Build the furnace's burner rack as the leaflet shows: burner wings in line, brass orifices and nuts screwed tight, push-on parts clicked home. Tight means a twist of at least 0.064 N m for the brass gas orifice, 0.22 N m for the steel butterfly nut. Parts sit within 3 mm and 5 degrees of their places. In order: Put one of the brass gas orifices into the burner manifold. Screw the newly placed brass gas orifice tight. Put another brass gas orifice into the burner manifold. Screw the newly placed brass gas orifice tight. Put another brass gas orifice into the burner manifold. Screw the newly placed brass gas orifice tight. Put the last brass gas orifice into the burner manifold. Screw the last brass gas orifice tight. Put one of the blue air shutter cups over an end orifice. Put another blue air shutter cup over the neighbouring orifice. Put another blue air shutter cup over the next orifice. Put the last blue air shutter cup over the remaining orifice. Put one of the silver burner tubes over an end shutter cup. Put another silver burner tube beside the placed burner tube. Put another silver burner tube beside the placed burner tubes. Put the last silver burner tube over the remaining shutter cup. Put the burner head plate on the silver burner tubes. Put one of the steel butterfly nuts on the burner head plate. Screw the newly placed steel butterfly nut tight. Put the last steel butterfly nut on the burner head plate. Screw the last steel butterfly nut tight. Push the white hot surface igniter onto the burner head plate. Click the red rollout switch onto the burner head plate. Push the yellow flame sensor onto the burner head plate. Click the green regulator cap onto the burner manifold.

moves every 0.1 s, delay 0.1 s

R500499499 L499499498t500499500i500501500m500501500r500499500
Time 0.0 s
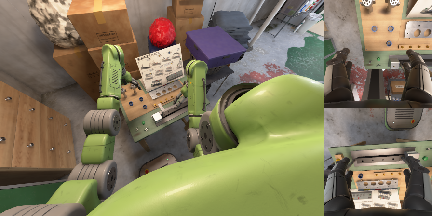C560 R539648352500600500410500456126t518426647i518574647m482574647r482426647e539613280 L446640366500600500590500544126t518574647i518426647m482426647r482574647e448592290 E474560

R496500500500499500500t500506500i500494500m500494500r500506500 L496500495500497500500t500494500i500506500m500506500r500494500
R489501501500497500500t500512500i500489500m500489500r500511500 L490501490500492500500t500488500i500512500m500512500r500488500
R479503503500493500500t500511500i500489500m500489500r500511500 L479503483500485500500t500489500i500511500m500511500r500489500
R469506506500490500500t500509499i500490499m500490499r500510499 L468506475500478500500t500491500i500511500m500511500r500489500
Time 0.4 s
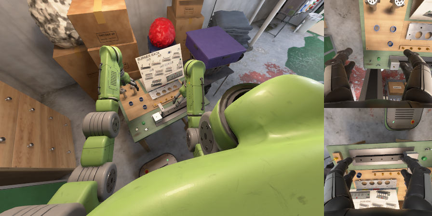C560 R534649353500600499413500451110t518437647i518563647m482563647r482437647e538614281 L441641363500600500584500555110t518563647i518437647m482437647r482563647e446594287 E474560

R462507509501488500500t500506500i500489500m500489500r500511500 L462507469500473500500t500494500i500511500m500511500r500489500
R458508509501486500500t500505500i500489500m500489500r500511500e491504514 L460508467500471500500t500495500i500511500m500511500r500489500
R461507509501487500500t500505500i500488500m500488500r500512500e491501513 L459508466499470500500t500495500i500511500m500511500r500489500
R466506508501489501500t500507500i500489500m500489500r500511500e491499512 L459508466499470500500t500493500i500511500m500511500r500489500
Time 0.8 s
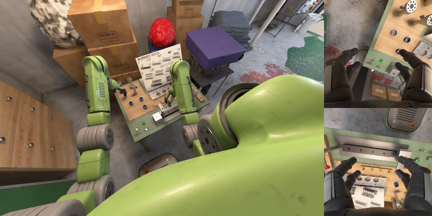C560 R518653358501600500424501435090t518445647i518550647m482550647r482450647e535615287 L424644349500600501553499585089t518555647i518450647m482450647r482550647e440602276 E474560

R475504506500491501500t500508500i500489500m500489500r500511500 L459508467499470500500t500492500i500511500m500511500r500489500
R484503503500494501500t500508500i500488500m500488500r500512500 L459508467499470500500t500492500i500511500m500511500r500488500
R491501501501497501500t500509500i500488500m500488500r500512500 L459508467499469500500t500491500i500512500m500512500r500488500
Rt500509500i500488500m500488500r500512500 L460508467499470500500t500491500i500512500m500512500r500488500
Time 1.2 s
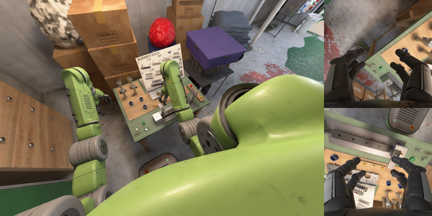C560 R510655360500600500430500428065t518455647i518536647m482536647r482464647e533615290 L406648335501600501509499600066t518545647i518464647m482464647r482536647e434607266 E474560

Rt500509500i500488500m500488500r500512500 L460508467499470500500t500492500i500512500m500512500r500488500e489506484
Rt500511500i500488500m500488500r500512500 L459508466499470501500t500489500i500513500m500513500r500487500e488504484
Rt500512500i500494500m500494500r500506500 L460507467499470501500t500488500i500506500m500506500r500494500
Rt500512500i500494500m500494500r500506500 L460508467500470500500t500488500i500506500m500506500r500494500
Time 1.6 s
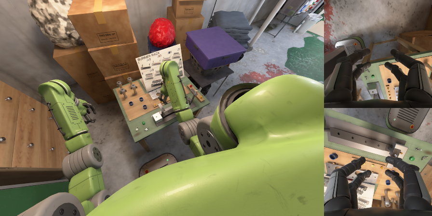C560 R509655360500600500430500428039t518468647i518523647m482523647r482477647e533615290 L388652321500600500464500593039t518532647i518477647m482477647r482522647e429611259 E474560

Rt500512500 L463508470500473500500t500487500
Rt500504499i500491498m500491498r500509498 L467507473499476500500t500493498i500514496m500514496r500486496
Rt500511495i500480492m500480492r500520492 L474504479499481501500t500498500i500502500m500502500r500499500
Rt500502499i500498499m500498499r500502499 L483502485500487501500t500496499i500504499m500504499r500496499
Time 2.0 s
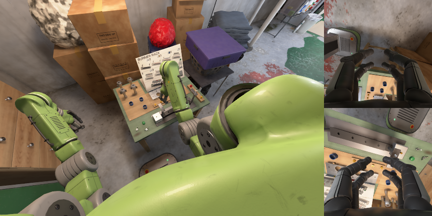C560 R509655360500600500430500428017t518480645i518513644m482513644r482487644e533615290 L373655310501600500433500574019t518521646i518486645m482486645r482514645e424613256 E474560

R501500499t500507499i500494498m500494498r500506498 L492501492500493501500t500498500i500495501m500495501r500505501
Rt500498503i500511504m500511504r500489504 L498500497
hold
hold
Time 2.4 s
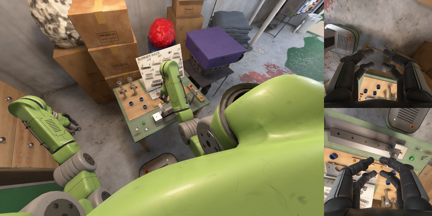C560 R509655360500600500430500428018t518482646i518516646m482516646r482484646e533616290 L371655308500600500428500570021t518519646i518482646m482482646r482518646e423614255 E474560

hold
hold
L501499499
R501499499 L502498498
hold
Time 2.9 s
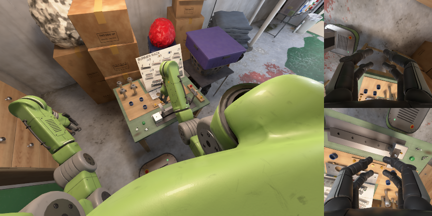C560 R509655360500600500430500428022t518481647i518519646m482519646r482481646e533616290 L371655308500600500428500570022t518519646i518481646m482481646r482519646e423614255 E474560

L501499499
hold
R501499499
B500499500
B502495500
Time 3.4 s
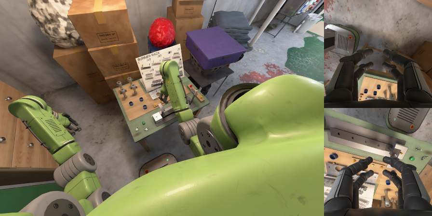C560 R510655360500600500430500428022t518481647i518519646m482519646r482481646e533615290 L371655308500600500428500570022t518519646i518481646m482481646r482519646e423614255 E474560

B506487501
B510477502
B514468503
B518461503
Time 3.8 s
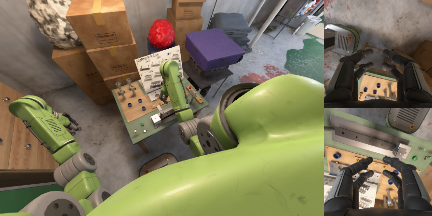C560 R510654361500600500430501428022t518481647i518519646m482519646r482481646e534616292 L372655309500600501428500570022t518519646i518481646m482481646r482519646e425614257 E474560

B521454503
B523449503
B525444504
B526441505
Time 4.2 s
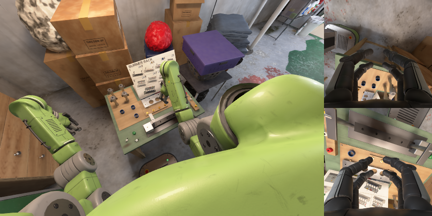C560 R510655360500600500430500428022t518481647i518519646m482519646r482481646e533615291 L371655308500600500428500570022t518519646i518481646m482481646r482519646e423614255 E474560

B527439505
B528438504
B527439504
B526442505
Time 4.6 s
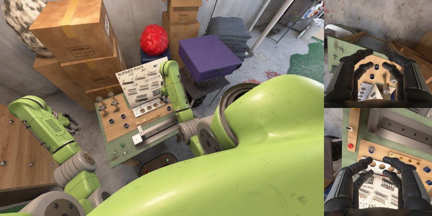C560 R509655360500600500430500428022t518481647i518519646m482519646r482481646e532615290 L371655308500600500428500570022t518519646i518481646m482481646r482519646e423614255 E474560

B524445504
B523449504
B520456503
B516464503
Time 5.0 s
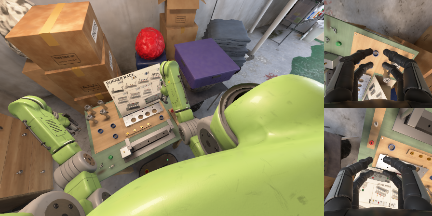C560 R509655360500600500430500428022t518481647i518519646m482519646r482481646e532615289 L371655307500600500428500570022t518519646i518481646m482481646r482519646e422614254 E474560

B513471502
B509479502
B505488501
hold
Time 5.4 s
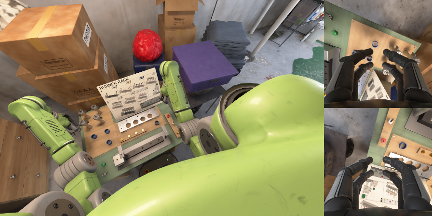C561 R509655359500600500430500428022t518481647i518519646m482519646r482481646e532615288 L370655307500600500428500570022t518519646i518481646m482481646r482519646e422614253 E474560

hold
hold
R500500499
hold
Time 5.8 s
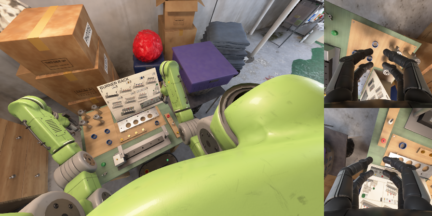C560 R510654360500600500430500428022t518481647i518519646m482519646r482481646e533615291 L371655308500600500428500570022t518519646i518481646m482481646r482519646e424614255 E474560

hold
hold
hold
hold
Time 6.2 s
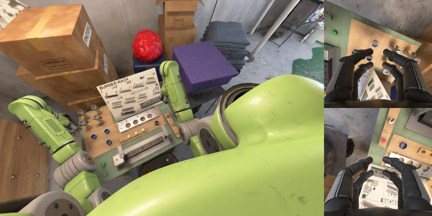C560 R509655360500600500430500428022t518481647i518519646m482519646r482481646e533615290 L371655308500600500428500570022t518519646i518481646m482481646r482519646e423614254 E474560

hold
E506500
E526502
E556503
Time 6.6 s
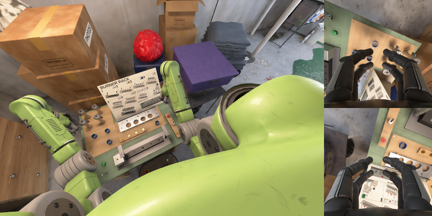C560 R513655360500600500428500430022t518481647i518519646m482519646r482481646e534615289 L373655312500600500431500572022t518519646i518481646m482481646r482519646e424614257 E475560

E582505
E591505
E577505
hold
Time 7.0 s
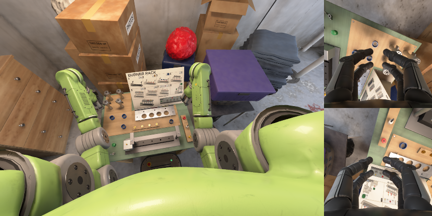C562 R554655348500600500409500459022t518481647i518519646m482519646r482481646e550615274 L406655351500600500460500592022t518519646i518481646m482481646r482519646e435614283 E496562

hold
hold
hold
hold
hold
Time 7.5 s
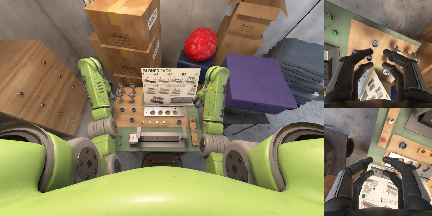C562 R563654344500600500406500467022t518481647i518519646m482519646r482481646e552615271 L415655358500600500467500594022t518519646i518481646m482481646r482519646e438614288 E500562

hold
R493504496500498500500
R485509493500494500500
R474516490500490500500e494507487
R464522487500487500500e493508483
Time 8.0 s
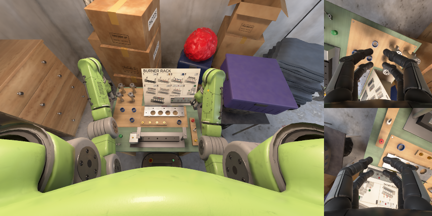C562 R556659341500600500409500459022t518481647i518519646m482519646r482481646e551617267 L415655358500600500467500594022t518519646i518481646m482481646r482519646e438614287 E500562

R459525484500486500500
R458526483501485501500
R457526484500484501500
R457527484500484501500
